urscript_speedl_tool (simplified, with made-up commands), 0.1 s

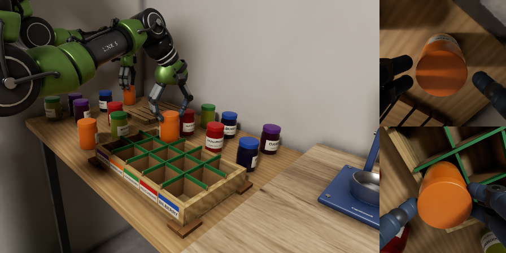R -43 242 683, -1 100 0, -90 -1 -44, 47, tips 0 -32 144, 12 32 146, -12 32 147. L -273 285 1187, -1 100 1, 20 0 98, 61, tips 0 40 145, 12 -39 146, -12 -38 147. Base. Camera 380, 2 38 93, 100 -5 0

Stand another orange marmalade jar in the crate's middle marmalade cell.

right: speedl(in_tool([0.000, -0.001, 0.025, 0.00, 0.00, 0.00]), a=5)
right: rq_move(190)
right: set_thumb([0.000, 0.000, 0.000])
right: set_index([0.000, 0.000, 0.000])
right: set_middle([0.000, 0.000, 0.000])
left: speedl(in_tool([-0.002, 0.002, 0.014, 0.00, 0.00, 0.00]), a=5)
left: rq_move(129)
left: set_thumb([0.000, 0.000, 0.000])
left: set_index([0.000, 0.000, 0.000])
left: set_middle([0.000, 0.000, 0.000])
set_base([0.000, 0.000, 0.00])
